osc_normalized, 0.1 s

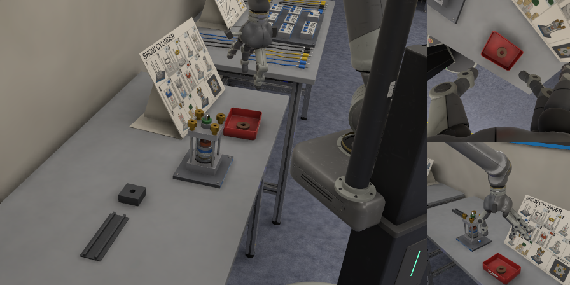R 529 36 206, 3 -1 -100, 97 -23 3, 88, tips 0 -57 177, 30 124 157, 0 55 178, -30 125 157. Base. Camera -653 909 824, 72 -46 -51, -51 -86 6

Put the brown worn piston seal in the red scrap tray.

[-0.092, -0.009, 0.073, 0.009, 0.005, -0.001, -0.26, 0.000, 0.000, 0.000, 0.000, 0.000, 0.000, 0.000, 0.000, 0.000, 0.000, 0.000, 0.000, 0.000, 0.000, 0.000]
